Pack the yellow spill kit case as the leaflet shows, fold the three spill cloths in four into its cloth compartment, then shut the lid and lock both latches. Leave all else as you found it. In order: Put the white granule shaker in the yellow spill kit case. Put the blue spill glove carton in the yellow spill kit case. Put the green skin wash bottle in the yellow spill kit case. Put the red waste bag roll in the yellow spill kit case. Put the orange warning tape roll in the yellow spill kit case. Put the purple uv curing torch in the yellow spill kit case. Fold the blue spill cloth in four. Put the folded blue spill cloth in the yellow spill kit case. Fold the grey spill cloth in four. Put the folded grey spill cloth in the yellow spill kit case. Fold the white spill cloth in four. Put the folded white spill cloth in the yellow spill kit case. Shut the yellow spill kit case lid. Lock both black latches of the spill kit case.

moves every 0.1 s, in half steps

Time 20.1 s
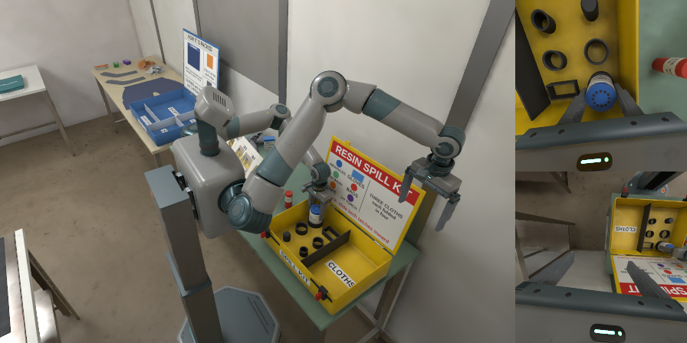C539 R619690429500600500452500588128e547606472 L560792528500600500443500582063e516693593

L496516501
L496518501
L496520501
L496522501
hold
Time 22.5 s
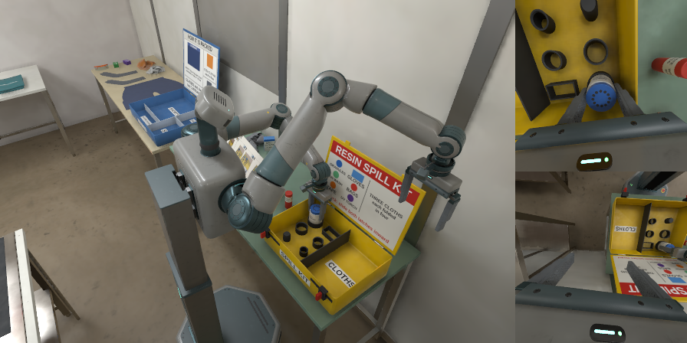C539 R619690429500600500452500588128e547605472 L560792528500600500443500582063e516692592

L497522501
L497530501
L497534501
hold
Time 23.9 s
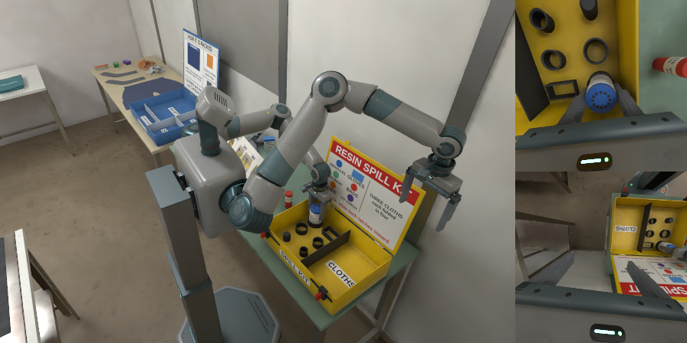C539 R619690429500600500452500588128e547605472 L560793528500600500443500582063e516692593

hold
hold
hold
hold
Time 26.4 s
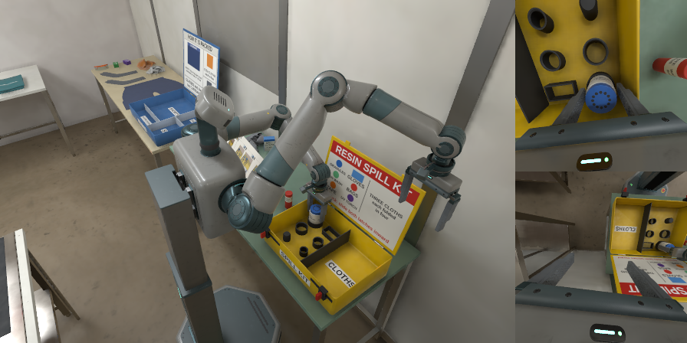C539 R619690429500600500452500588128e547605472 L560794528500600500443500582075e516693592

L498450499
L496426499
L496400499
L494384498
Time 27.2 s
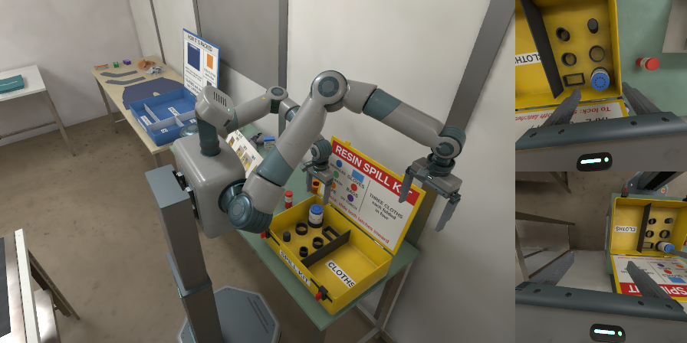C539 R619690428500600500452500588128e547605472 L559761529501600500442500582100e513673596

L466422579506484496500
L459448600508478494500
L454472615509474493500
L452484621509474493500
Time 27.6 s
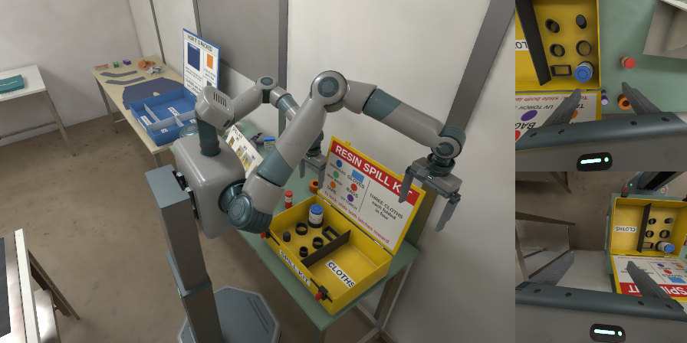C539 R619690429500600500452500588128e547605472 L553753545505600505433500574100e503665607

L454488622509474493500e412484571
L452488621509474493500e409484566
L452488619509474493500
L452488619510474491500
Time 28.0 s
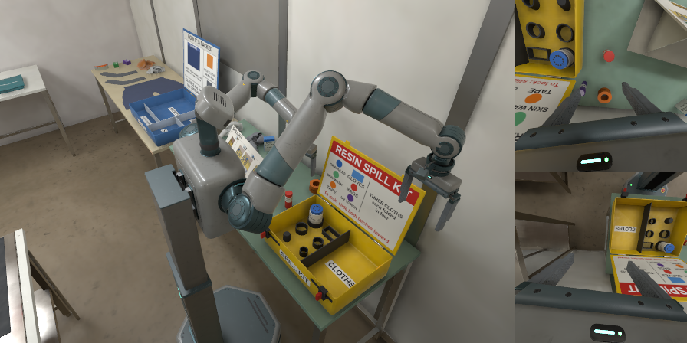C539 R619690429500600500452500588128e547605472 L545751565508599510423500563100e487662619

L454492622511474491500
L454494622511474493500
L456498622510476495500e412504541
L458504621510478495500e413506538
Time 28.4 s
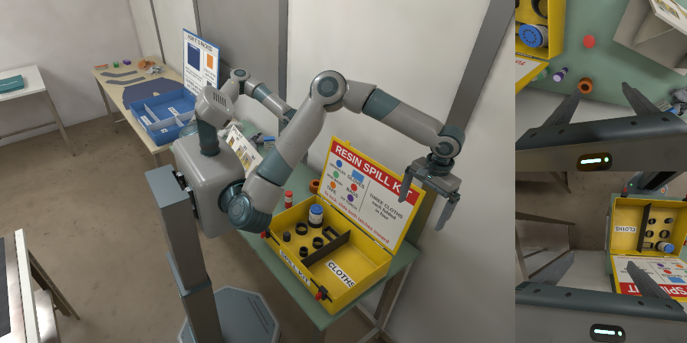C539 R619690429500600500452500588128e547605472 L538751586510598517414500552100e471663627

L458512621510480497500e417510533
L461520620510482497500e420516529
L461524620510482497500
L463526620510482497500
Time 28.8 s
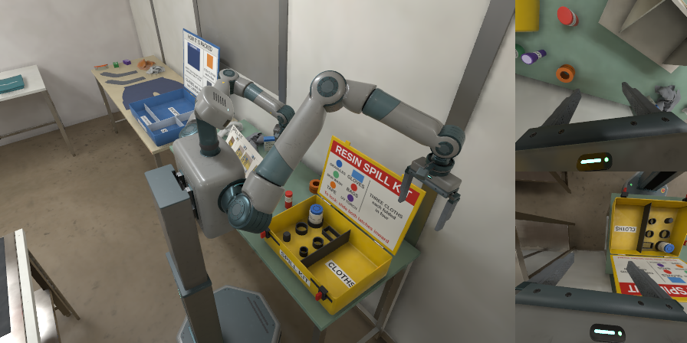C539 R619690429500600500452500588128e547606472 L532754606510597523409500542100e457665633

L463524620510482497500
L463526620509482499500
L461526618509482499500
L461526618510482497500e444518510
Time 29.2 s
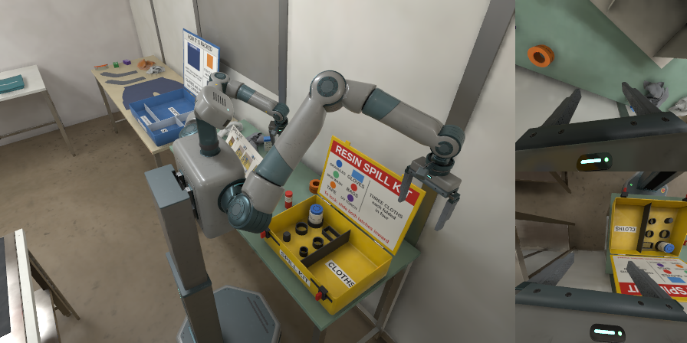C539 R619690429500600500452500588128e547606472 L525759626508596528405499533100e445669636

L463524618510482497500
L463524620510482497500
L463524618510482497500
L461524620510482497500
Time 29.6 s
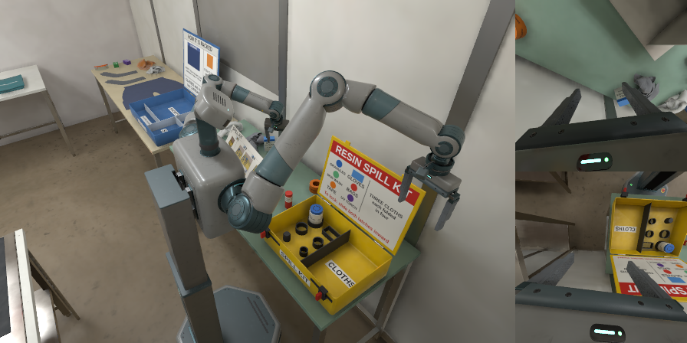C539 R619690429500600500452500588128e547606472 L519763646507594533403499523100e436672637

L461524618510484497500
L461524620509482499500e480514502
L463524618509482499500e485512501
L464524617509482499500e496510501
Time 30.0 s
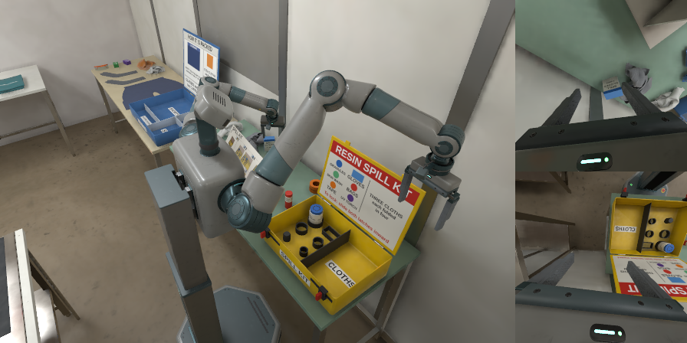C539 R619690429500600500452500588128e547605472 L513768666504593537401499513100e431675637

L467522609510484497500
L469518595508486496500
L475512572507490498500
L481506548
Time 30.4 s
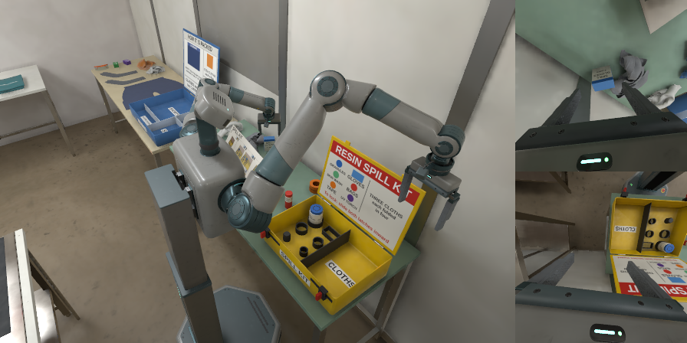C539 R619690429500600500452500588128e547606472 L508771681502591541400500505100e429677637

L490502524504496499500
L497498509
hold
hold
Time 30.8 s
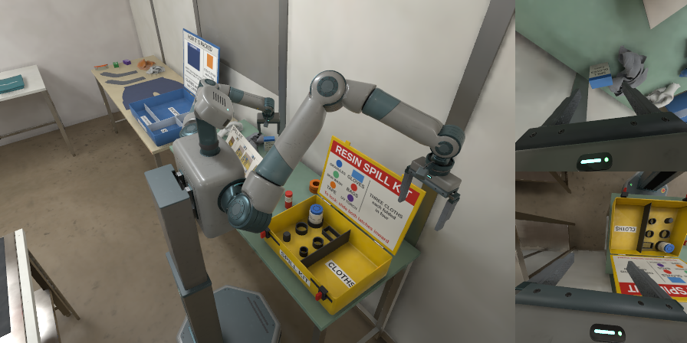C539 R619690429500600500452500588128e547606472 L508772684502591542400500504100e429678637

hold
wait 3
L500496494
hold
L500496494
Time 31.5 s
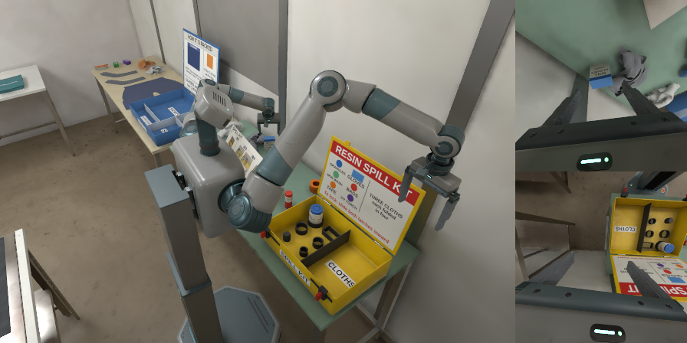C539 R619690429500600500452500588128e547606472 L508772684502591542400500504100e429678637

hold
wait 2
L498502499500498500490
L499510502
L500524506500494500500
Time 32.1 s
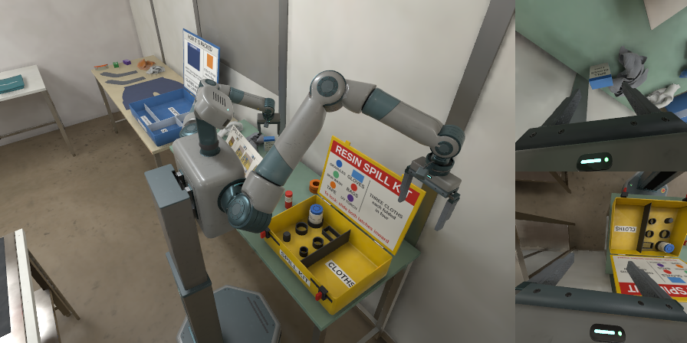C539 R619690429500600500452500588128e547606472 L508773684502591542400500503100e430678637

L501538511500490500500
L501554515500488500500
L499564521500488500500
L500572525500490500500
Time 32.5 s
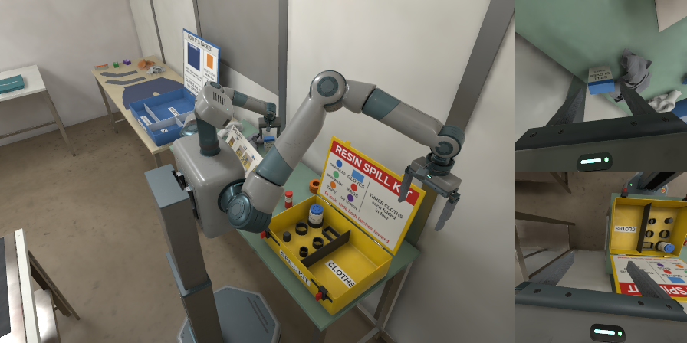C539 R619690429500600500452500588128e547606472 L508782687499591542400500497090e435682637

L498570529
L497564528e542534495
L498554525e534530495
L497538516e531520496
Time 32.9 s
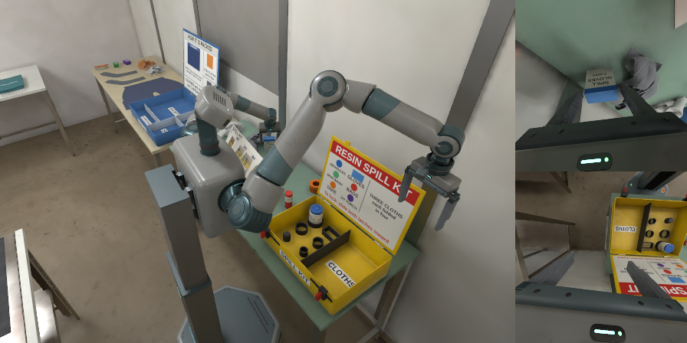C539 R619690429500600500452500588128e547606472 L508793692498591542400500495090e440687637

L499526510e525518496
hold
hold
hold
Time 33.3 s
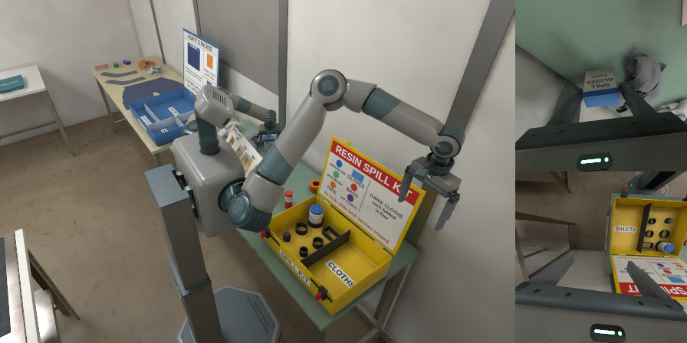C539 R619690429500600500452500588128e547605472 L508796693498591542400500495090e442689636

hold
L499496496502502501497
hold
L499498497500500500497
hold
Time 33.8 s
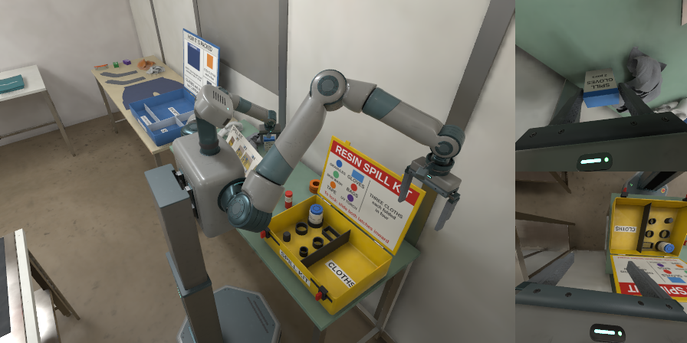C539 R619690429500600500452500588128e547605472 L508796693498591542400500495084e442689636

L499498497500500500497
hold
L499496496500500500497
hold
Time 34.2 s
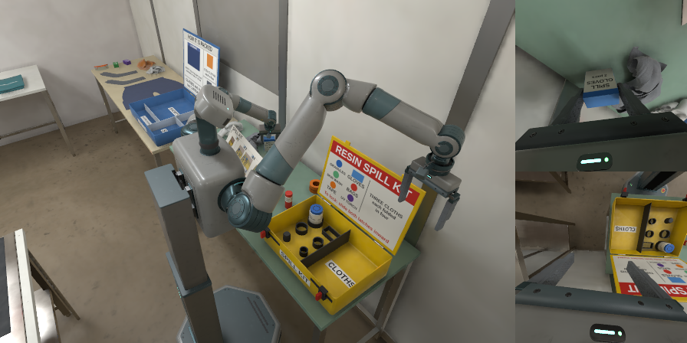C539 R619690429500600500452500588128e547605472 L508796693498591542400500495078e442689636

L499496497500500500497
hold
L499496497500500500497
hold
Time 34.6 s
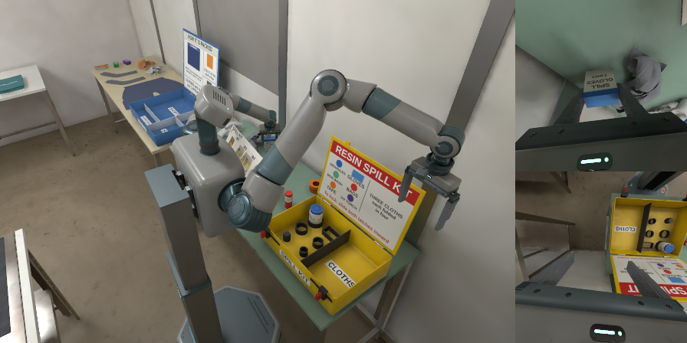C539 R619690429500600500452500588128e547605472 L508796693498591542400500495072e442689636

L499496497500500500497
L499496497
L499496497502500501497
hold
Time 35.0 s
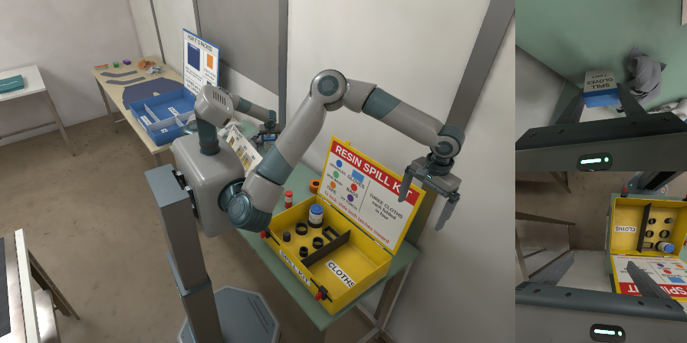C539 R619690429500600500452500588128e547605472 L508796693498591542400500495070e442689636

hold
hold
L500488494
L499478491
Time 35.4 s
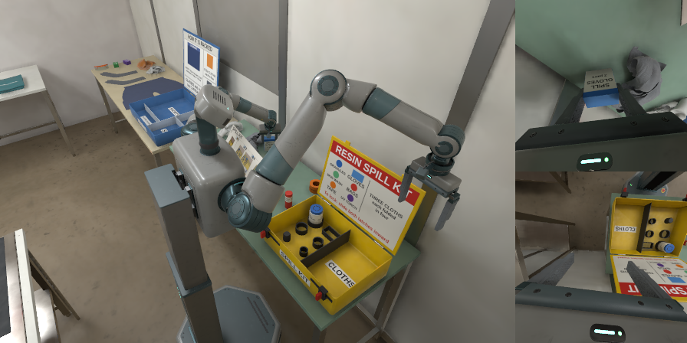C539 R619690429500600500452500588128e547605472 L508795693497591542400499495069e443689636

L498458487
L496440482
L498422476
L497408472501500498500
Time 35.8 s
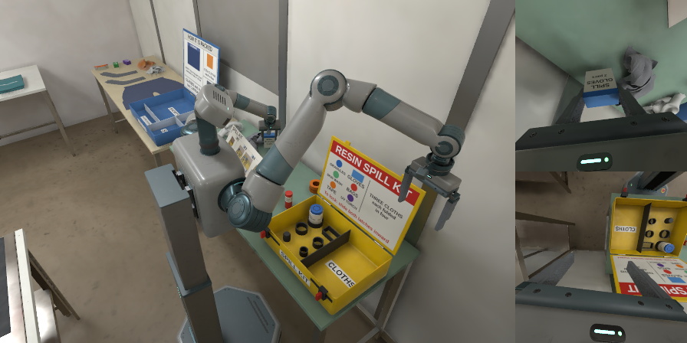C539 R619690429500600500452500588128e547605472 L508786690498591542400500495069e439685637

L500402468
L501402460
L508408446498504499500
L514418429498508499500
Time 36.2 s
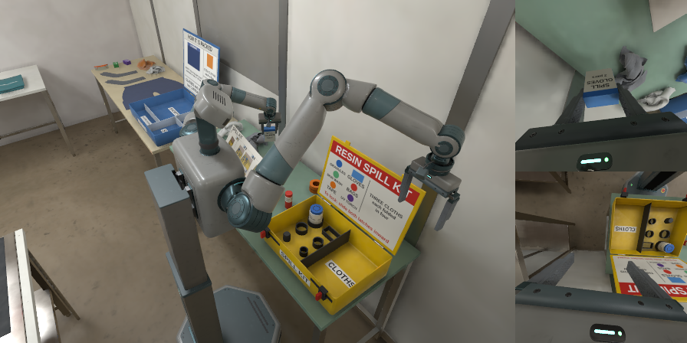C539 R619690429500600500452500588128e547605472 L509771684499591542400501496069e432678637

L524434411499514502500e494466498
L532448397500518500500
L537462386499520502500
L539470382500520500500
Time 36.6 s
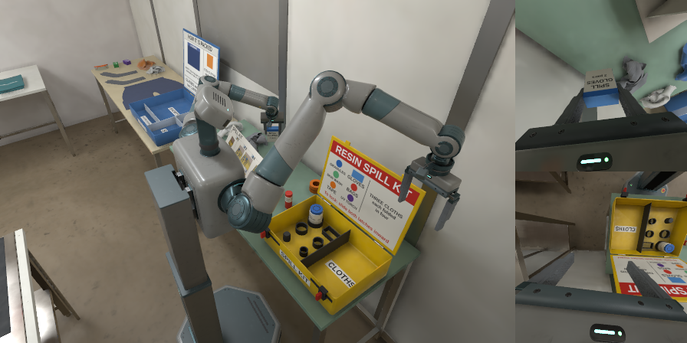C539 R619690429500600500452500588128e547606472 L514762667503591542400501506069e430674637

L539474382500522500500
L539476382500522500500
L539474380500522500500e544482496
L539474380499522502500e553482495
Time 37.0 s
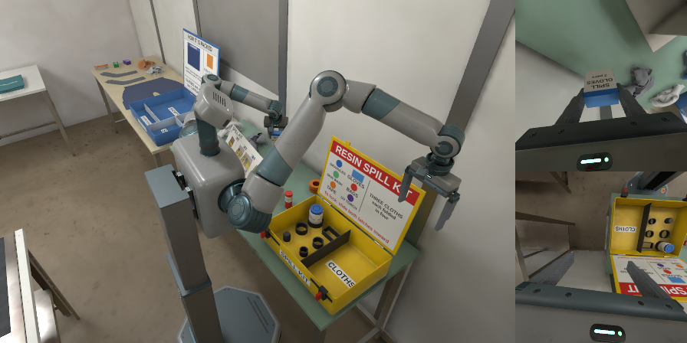C539 R619690429500600500452500588128e547606472 L521759648509590542402501519069e434672637

L539474380500520500500e555478494
L539476380498520499500e560482491
L539476380498522499500
L539476380499522502500
